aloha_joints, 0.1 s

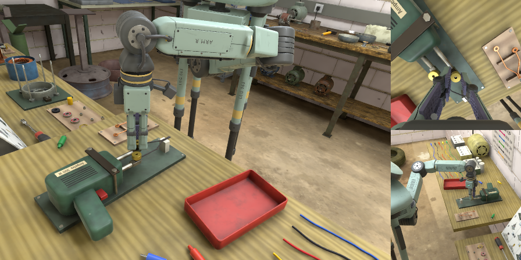R joints -49 114 83 97 65 94 -170, 720 -30 970, 0 0 -100, -87 -50 0, 21. Torso joints 609. Camera 1180 226 1336, -82 -21 -53, -31 95 11
[-0.860, 1.987, 1.442, 1.695, 1.140, 1.634, -2.971, 0.17, 0.609]

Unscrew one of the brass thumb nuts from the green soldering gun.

[-0.860, 1.987, 1.443, 1.695, 1.139, 1.634, -2.970, 0.28, 0.609]
